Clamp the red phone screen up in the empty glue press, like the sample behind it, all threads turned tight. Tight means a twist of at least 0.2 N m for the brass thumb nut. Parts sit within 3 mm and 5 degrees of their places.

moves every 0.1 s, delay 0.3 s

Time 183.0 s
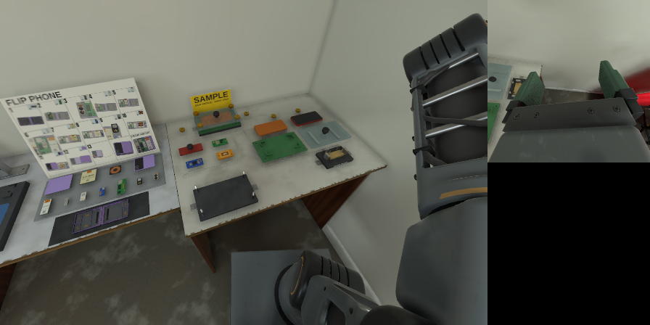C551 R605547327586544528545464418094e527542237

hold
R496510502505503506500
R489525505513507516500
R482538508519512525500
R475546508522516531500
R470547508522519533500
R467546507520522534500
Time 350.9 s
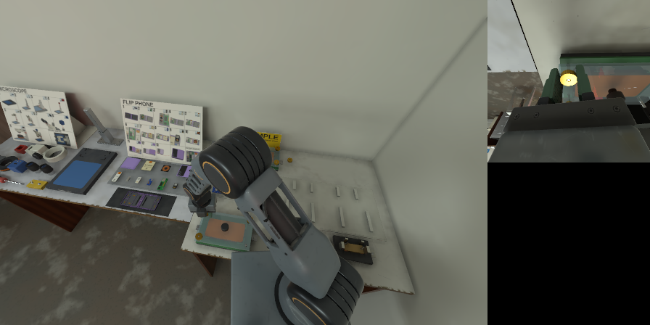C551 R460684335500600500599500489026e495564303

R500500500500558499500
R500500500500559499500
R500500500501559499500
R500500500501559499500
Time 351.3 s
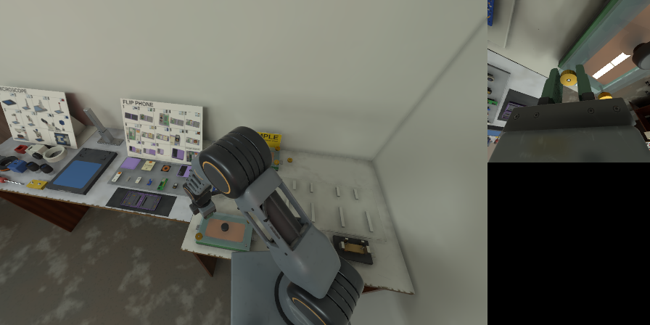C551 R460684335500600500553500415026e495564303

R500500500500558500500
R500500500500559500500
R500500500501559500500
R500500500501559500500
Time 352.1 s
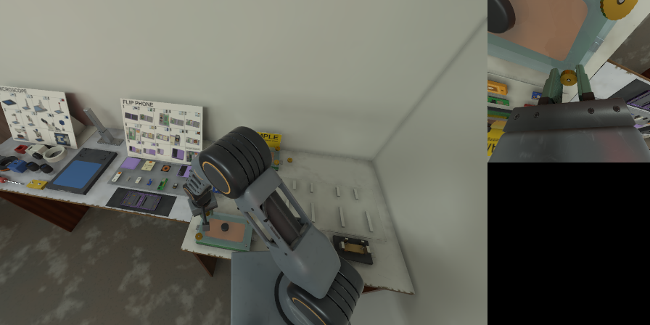C551 R460684335500600500406500467026e495564303

R500500500500559500500
R500500500500559500500
R500500500500559499500
R500500500500559499500
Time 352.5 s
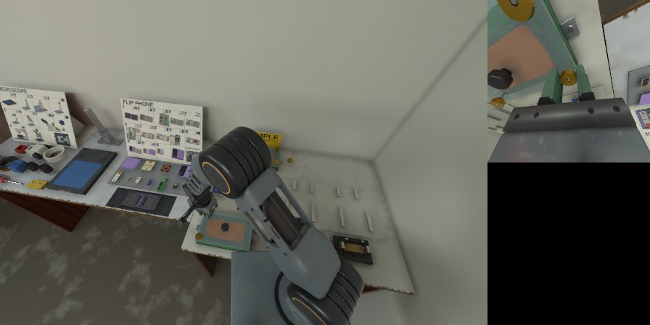C551 R460684335500600500415500553026e495564303

R500500500501558500500
R500500500501559500500
R500500500500555499510
R500500500500534499507
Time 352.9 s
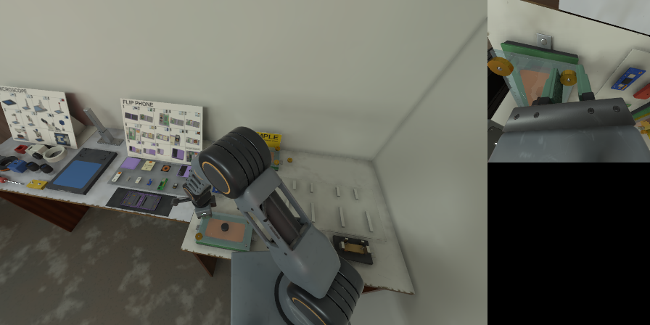C551 R460684335500600500488500599026e495564303

hold
hold
hold
hold
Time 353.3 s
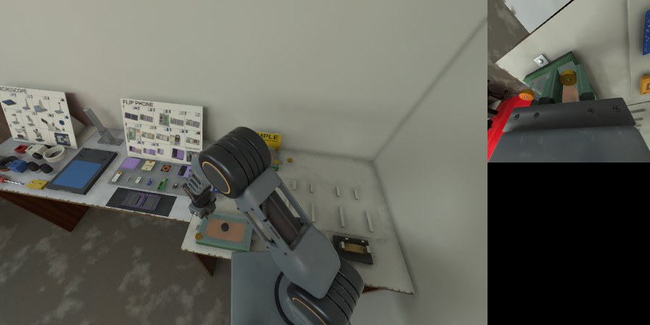C551 R460684335500600499550500587026e495564303

hold
hold
R501500500500476501500
R501499500500451501500
R500499500500443500500
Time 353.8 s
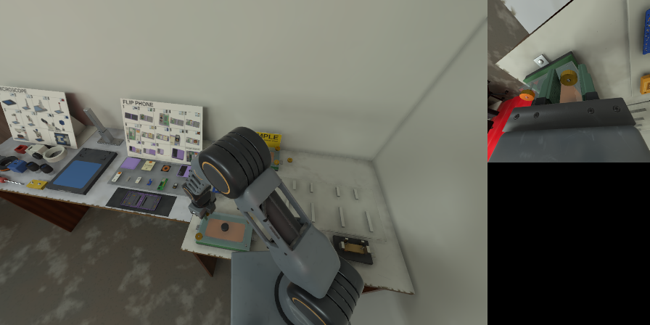C551 R460684335501600500550500587033e495564303

R500500500500442500500
R500501500499442500500
R500500500499442500500
R500500500499442501500
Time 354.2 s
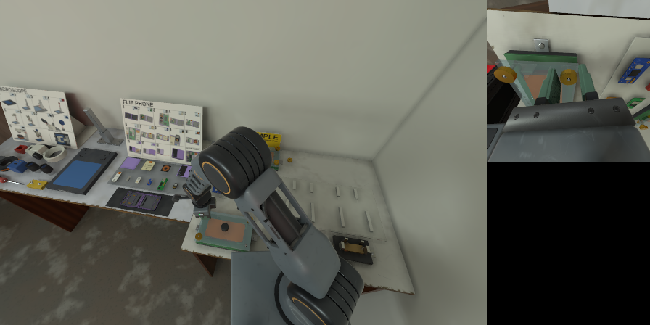C551 R460684335500600500483500598033e495564303

R500500500499442501500
R500500501500442501500
R500500500500442500500
R501499500500442500500
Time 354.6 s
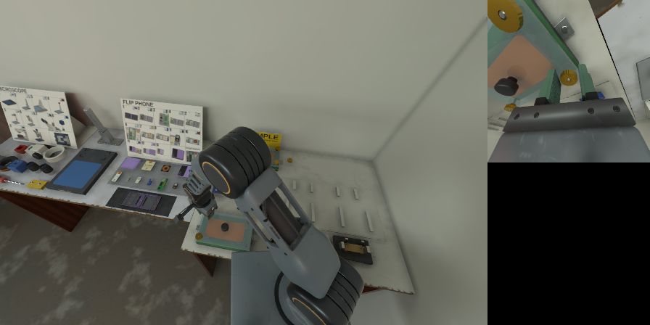C551 R460684335500600500413500549033e495564303

R500500500499442501500
R500500500499442501500
R500500500500442500500
R500500500500442500500
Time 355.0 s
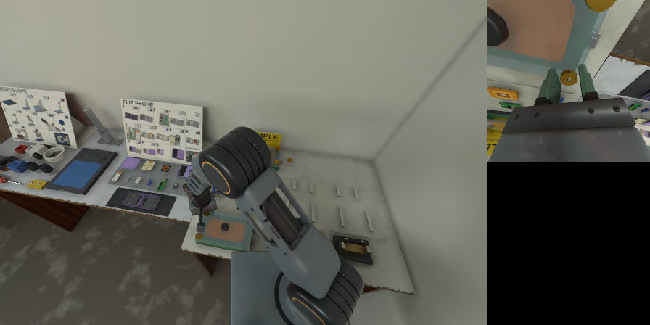C551 R460684335500600500407500462033e495564303

R500500500500442500500
R500500500500442501500
R500499500499446501480
R500500500500467500500
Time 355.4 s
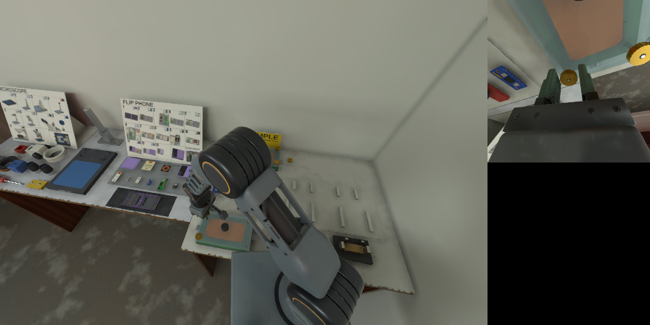C551 R460684335500600500471500404033e495564303

R500500500500489500500
hold
R501500501500500500500
hold
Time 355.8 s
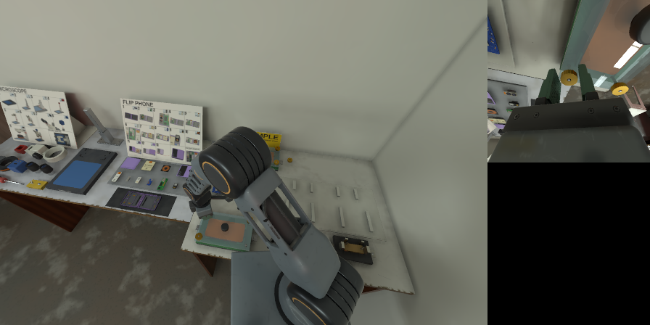C551 R460684335500600500532500405033e495564303

R500500500
hold
hold
hold
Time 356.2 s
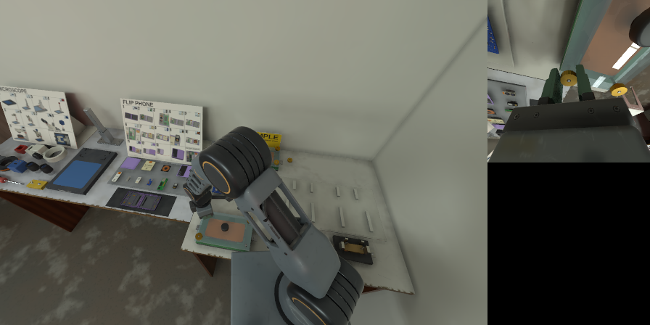C551 R460684335500600500533500406026e495564303

R499500500500523500500
R500500500501545500500
R500500500501552500500
R500500500500553499500
R500500500500553499500
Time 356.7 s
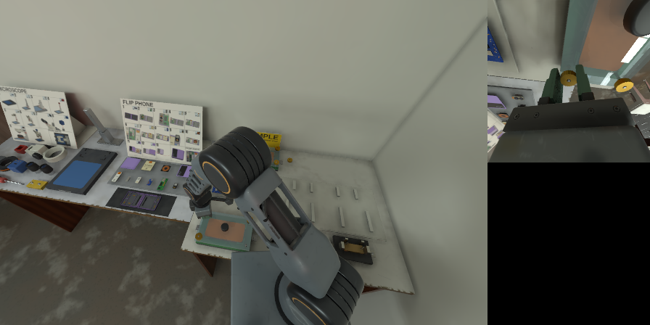C551 R460684335500600500510500400025e495564303

R500500501500551500500
R500500501501541500500
R500500501501531500500
R500500501500527500500
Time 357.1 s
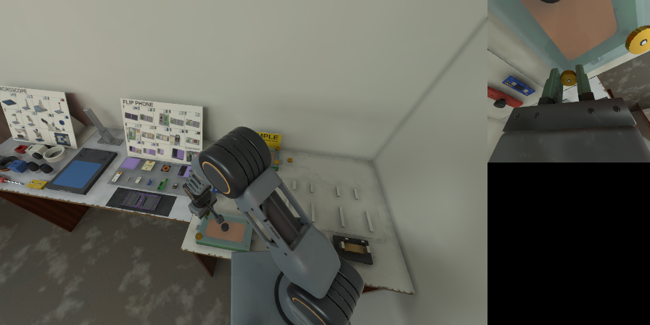C551 R460684335500600500435500424025e495564303

R500500500500526500500
R500500500500526500500
R500500500500526500500
R500500500500526499500
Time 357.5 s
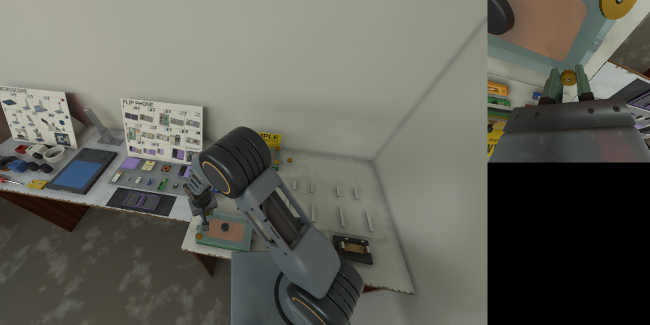C551 R460684335500600500407500463025e495564303

R500500500500526499500
R500500500500526499500
R500500500500526499500
R500500500500526499500
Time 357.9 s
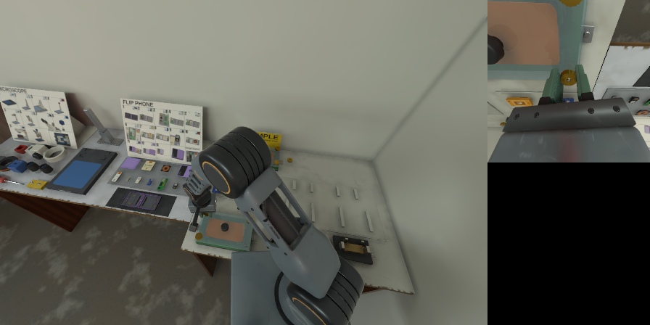C551 R460684335500600500400500502025e495564303

R500500500500525499500
R500500500500520500500
R500500500500491500500
hold
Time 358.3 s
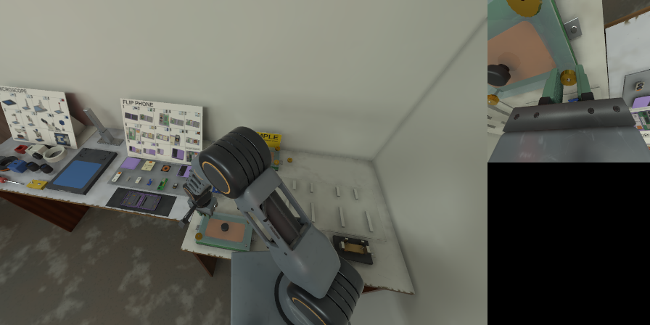C551 R460684335500600500408500540025e495564303

hold
hold
hold
R500500500500505500500
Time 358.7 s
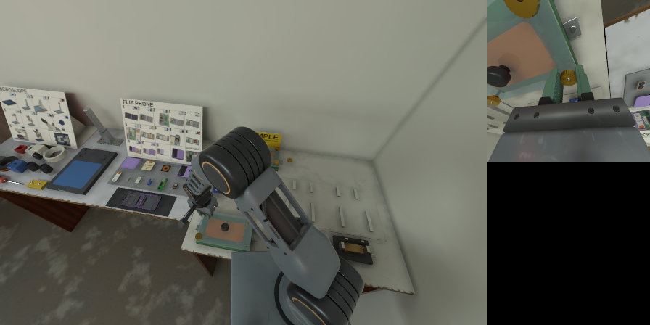C551 R460684335500600500407500537024e495564303

R500500500500510500500
R500500500500508500500
R500500500500504500500
hold
hold
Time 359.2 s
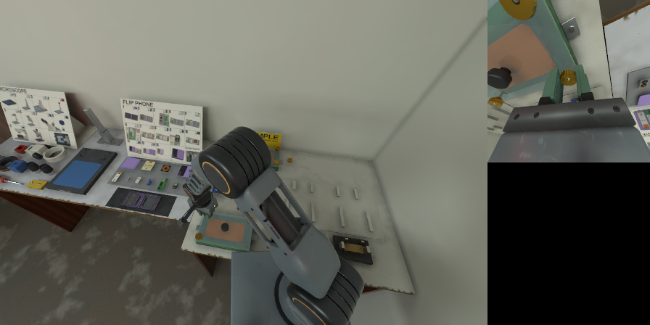C551 R460684335500600500410500543024e495564303

R500500500500501500513
hold
hold
hold
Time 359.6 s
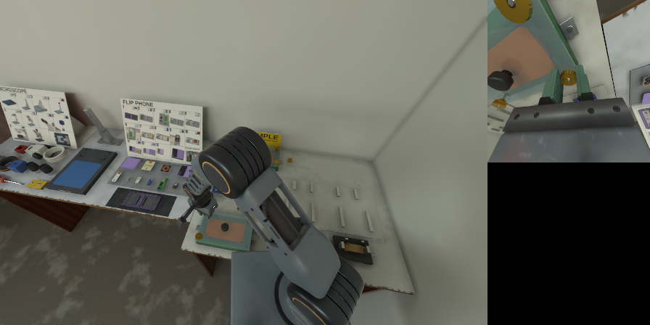C551 R460684335500600500411500545024e495564303

hold
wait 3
R503487503502498500500
R508476508506496499500
R520480517513492497500
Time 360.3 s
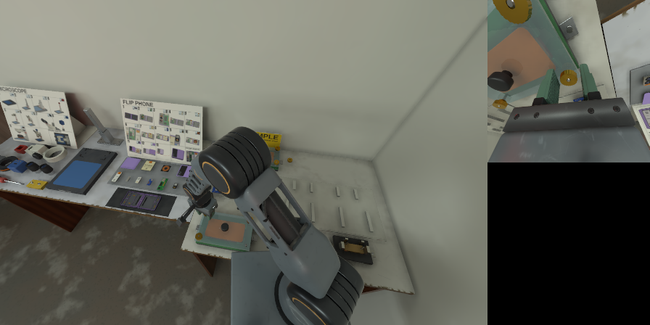C551 R460684335500600500411500546037e495564303

R530490527519488495500
R533495530519486492500
R534496529517486490503
R537496532515485487500
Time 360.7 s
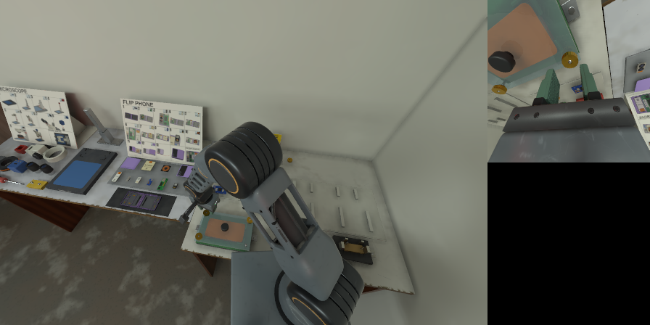C550 R464677340502599510408497540037e499559300

R541497535512485484500
R543499535509485482500
R543499535505485481500
R543499534501486481500
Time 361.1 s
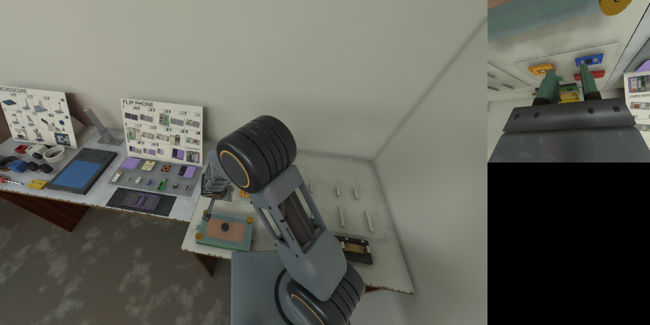C550 R479675353510592537402504519037e504556302

R544500534498487482500
R543500533494487483500
R543500533492487485500
R543500533490487487500
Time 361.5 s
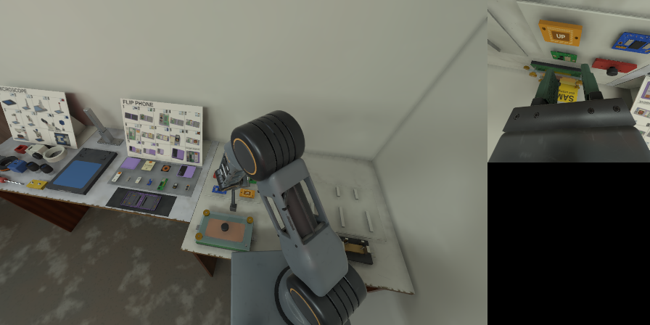C551 R498674368525584548404530498040e509559309

R542501532488487488500
R540501531487487491500
R538501529486487494500
R535501527486487497500
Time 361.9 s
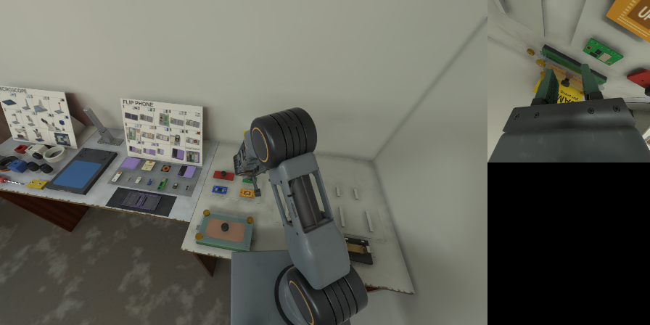C551 R517674383535583544416549475040e517562317

R531501525486488499500
R529502523486488501500
R528502522486488504500
R528503522486487507500
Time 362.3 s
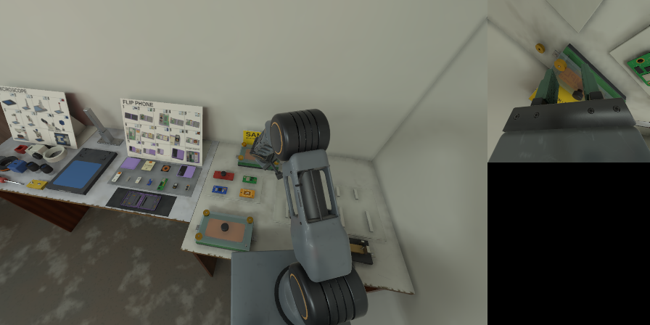C551 R534675396535587533429548449040e527567324

R528504523486487509500
R528506523486486512500
R527509523486486515500
R521512518489489514500
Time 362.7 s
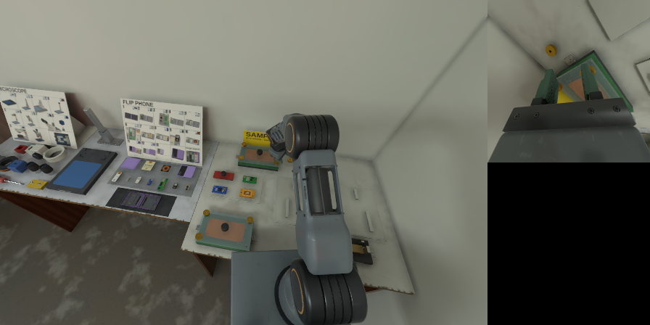C551 R547676406525595519437531429040e537575330

R512513512494492510500
R505508506
R502503502500499501500
hold
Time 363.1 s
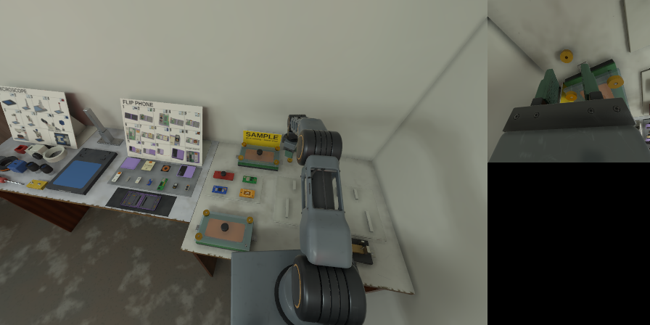C551 R558680414504600502449503414040e547594338

hold
R500514498
R499528496
R500530497
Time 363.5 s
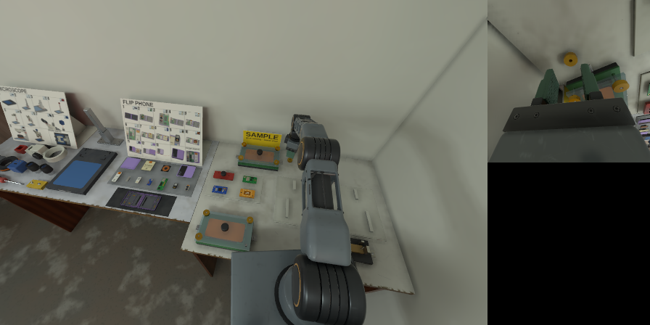C551 R560682416500600500452500412040e549599339

R500522499
R500512499
hold
R500500500
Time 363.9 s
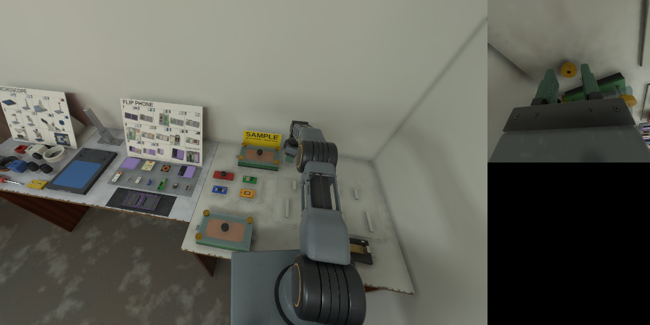C551 R560691415500600500452500412040e549604340

hold
R500500500500500500476
hold
hold
hold
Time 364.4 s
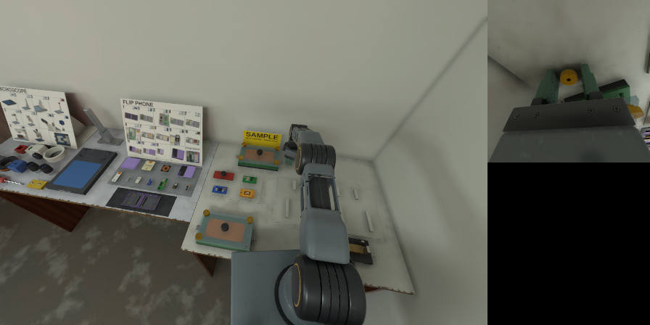C551 R560695415500600500452500412040e550606340

hold
hold
hold
hold
hold
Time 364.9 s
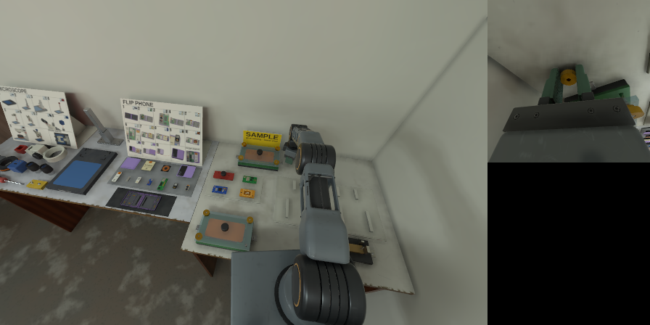C551 R560695415500600500452500412025e549606340

hold
R500484500
R499467498501499498500
R495458491504492492500
R489458482507484485500
R482464472509477480500
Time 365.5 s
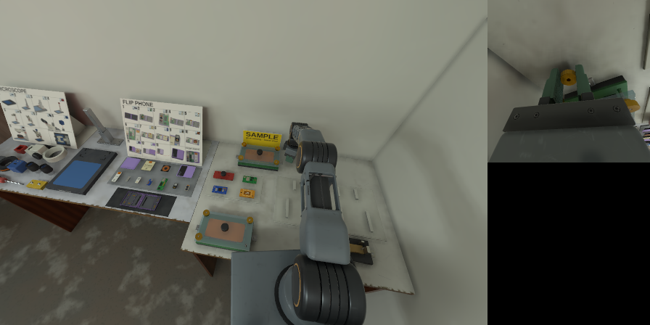C551 R560690415500600501452501412025e549604339

R478473465509472477500
R475482461506470476500
R472488459502469477500
R471493458499468479500
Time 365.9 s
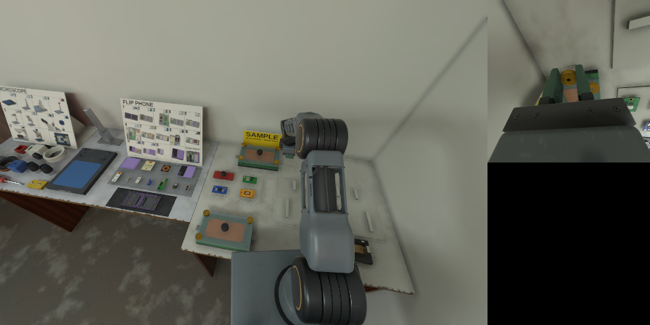C550 R554673406523596516480520404025e542578332

R471496457496468482500
R470498457493469485500
R469500457491469487500
R469501456489469489500
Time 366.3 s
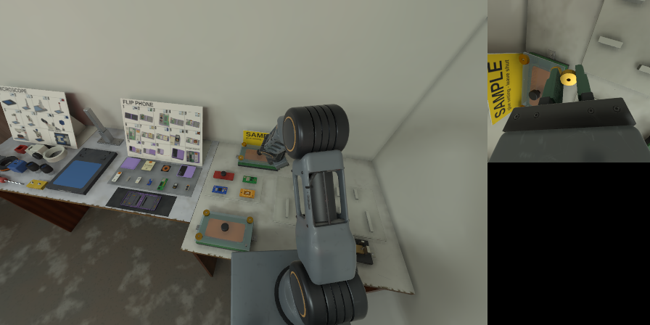C551 R541668388541585534534521408025e531561319

R469501456488470491500
R469501456486469493500
R468502456484468496500
R469503457483469500500
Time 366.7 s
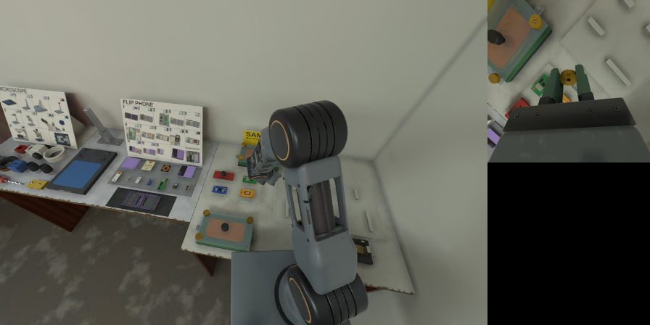C551 R527668368538583542575500433025e523554309

R471503460481471502500
R475503466482475503500
R479503473484480504500
R483503477486484505500
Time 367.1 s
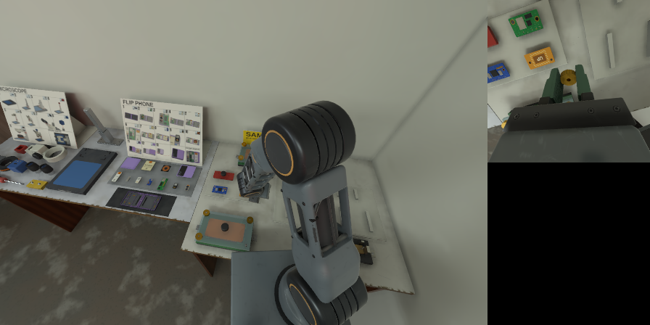C550 R513669349522590536596485477025e520548299

R485503480487485505500
R486503481486486505500
R487504483486487505500
R489507486489490504500
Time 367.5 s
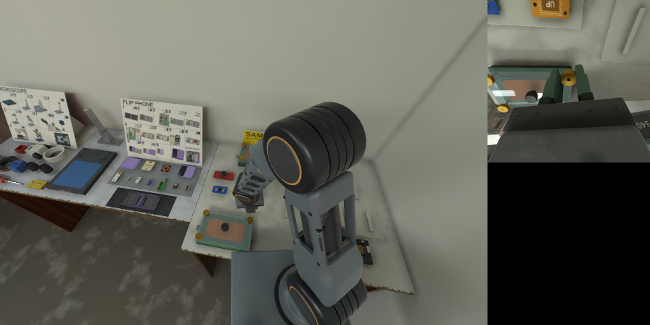C551 R504670337509598520599489509025e520545294

R492509491492493503500
R496506496495496502500
hold
hold
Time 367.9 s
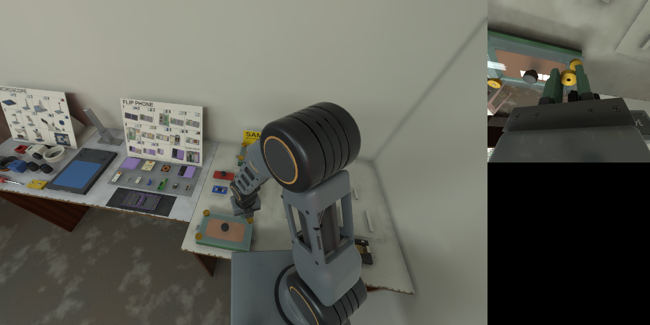C551 R499672329501600503596498527025e519546295

hold
B499500500
B491500500
B476500500
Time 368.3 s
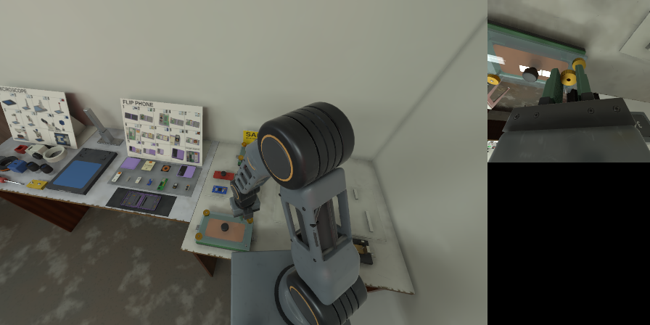C551 R499673329500600500596500529025e518547297

B461500500
B454500500
R500499499 B455500500
B464500500
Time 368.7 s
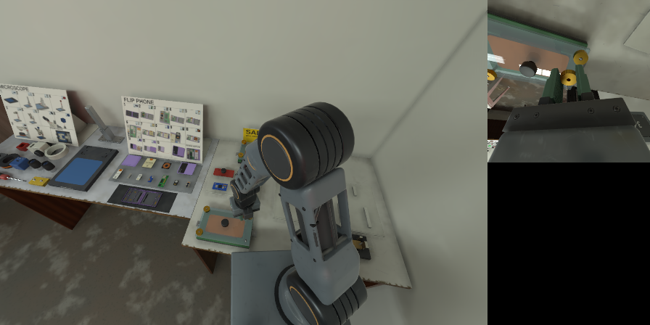C551 R499673329500600500596500529025e518547298

B480500500
hold
hold
hold
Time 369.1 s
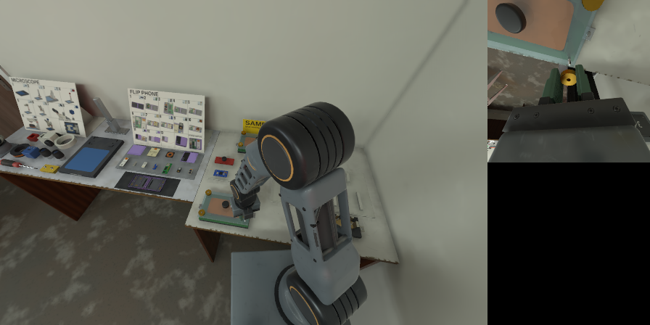C550 R499673329500600501596500529025e518547299

hold
hold
hold
hold
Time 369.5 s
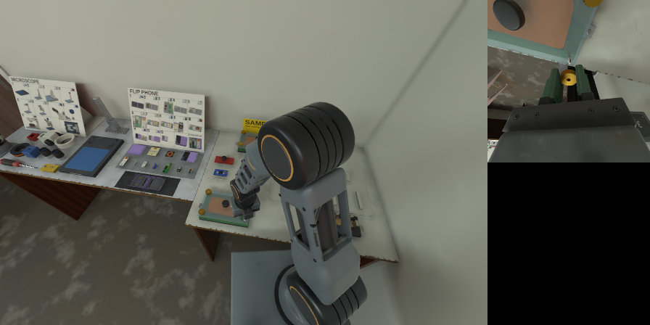C550 R499673329500600500596500529025e518547297

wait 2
R500501500
R500503500
R500505500
R501506500
R501506500
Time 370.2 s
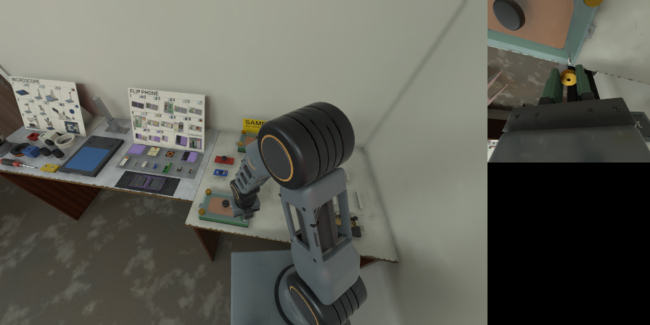C551 R499673329500600500596500529025e518547297

R500505501
R500505501
R501505500
R501505500
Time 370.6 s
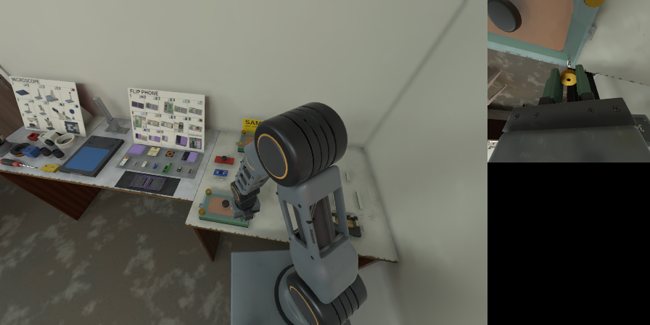C551 R499676329500600500596500529025e517549299

R500505500
R500506500
R500506500
R500505500
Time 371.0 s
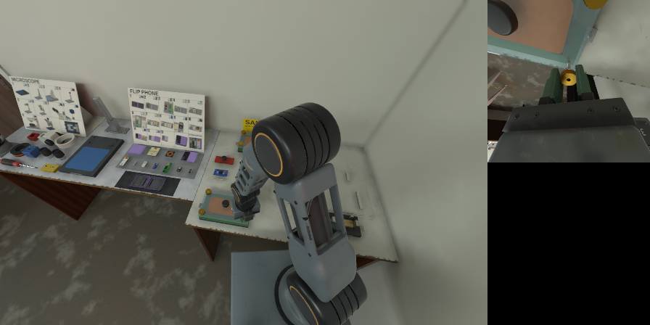C551 R499678329500600500596500529025e516550301

R500505500
R500505500
R500505500
R500505500
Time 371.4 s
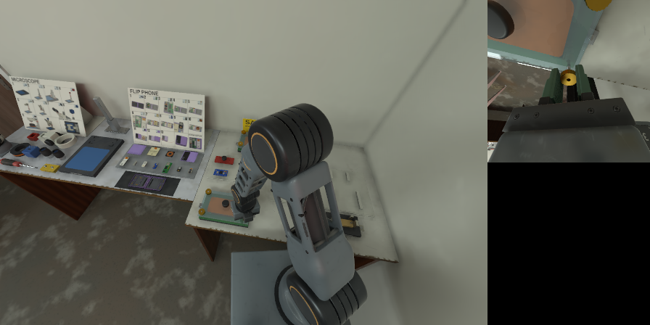C551 R499681329500600500596500529025e515552303

R500504500
hold
R500501500
hold
